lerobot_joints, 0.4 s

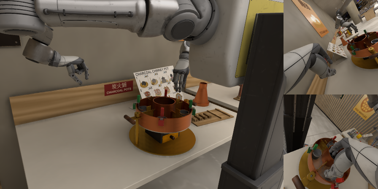R joints 66 63 -89 119 -72 44 119, 363 -108 261, -2 0 -100, -41 91 1, 66, tips 12 11 134, 25 95 136, 7 93 136, -11 44 71. L joints 40 86 -51 99 153 -51 -85, 543 360 321, 11 -41 -91, -23 88 -42, 10, tips 15 -32 135, 17 -69 135, 7 -47 80, -11 -44 71. Torso joints 864. Base. Camera -344 653 577, 77 -54 -34, -57 -82 3
{"right_j1.pos": 65.7, "right_j2.pos": 62.7, "right_j3.pos": -89.0, "right_j4.pos": 119.2, "right_j5.pos": -72.3, "right_j6.pos": 43.9, "right_j7.pos": 118.9, "right_grip.pos": 64, "right_thumb_x.pos": 12.1, "right_thumb_y.pos": 11.1, "right_thumb_z.pos": 134.2, "right_index_x.pos": 25.4, "right_index_y.pos": 95.0, "right_index_z.pos": 135.6, "right_middle_x.pos": 6.8, "right_middle_y.pos": 92.5, "right_middle_z.pos": 135.6, "right_ring_x.pos": -10.9, "right_ring_y.pos": 44.0, "right_ring_z.pos": 70.5, "left_j1.pos": 39.8, "left_j2.pos": 86.4, "left_j3.pos": -50.7, "left_j4.pos": 99.3, "left_j5.pos": 153.1, "left_j6.pos": -51.3, "left_j7.pos": -84.5, "left_grip.pos": 9, "left_thumb_x.pos": 15.5, "left_thumb_y.pos": -32.0, "left_thumb_z.pos": 134.6, "left_index_x.pos": 16.7, "left_index_y.pos": -69.0, "left_index_z.pos": 135.2, "left_middle_x.pos": 6.7, "left_middle_y.pos": -46.7, "left_middle_z.pos": 80.0, "left_ring_x.pos": -11.0, "left_ring_y.pos": -43.7, "left_ring_z.pos": 71.4, "t1.pos": 863.9, "forward.pos": 0.0, "left.pos": 0.0, "turn_left.pos": 0.0}

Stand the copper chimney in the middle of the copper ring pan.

{"right_j1.pos": 58.4, "right_j2.pos": 76.3, "right_j3.pos": -84.7, "right_j4.pos": 114.6, "right_j5.pos": -62.5, "right_j6.pos": 45.4, "right_j7.pos": 105.0, "right_grip.pos": 69, "right_thumb_x.pos": 11.3, "right_thumb_y.pos": 7.1, "right_thumb_z.pos": 134.2, "right_index_x.pos": 25.4, "right_index_y.pos": 94.2, "right_index_z.pos": 135.6, "right_middle_x.pos": 6.7, "right_middle_y.pos": 94.6, "right_middle_z.pos": 135.3, "right_ring_x.pos": -10.9, "right_ring_y.pos": 43.6, "right_ring_z.pos": 71.0, "left_j1.pos": 39.8, "left_j2.pos": 86.3, "left_j3.pos": -50.8, "left_j4.pos": 99.3, "left_j5.pos": 153.0, "left_j6.pos": -51.3, "left_j7.pos": -84.4, "left_grip.pos": 9, "left_thumb_x.pos": 15.6, "left_thumb_y.pos": -32.1, "left_thumb_z.pos": 134.6, "left_index_x.pos": 16.6, "left_index_y.pos": -68.7, "left_index_z.pos": 135.2, "left_middle_x.pos": 6.6, "left_middle_y.pos": -46.8, "left_middle_z.pos": 80.2, "left_ring_x.pos": -11.0, "left_ring_y.pos": -43.7, "left_ring_z.pos": 71.5, "t1.pos": 863.9, "forward.pos": 0.0, "left.pos": 0.0, "turn_left.pos": 0.0}
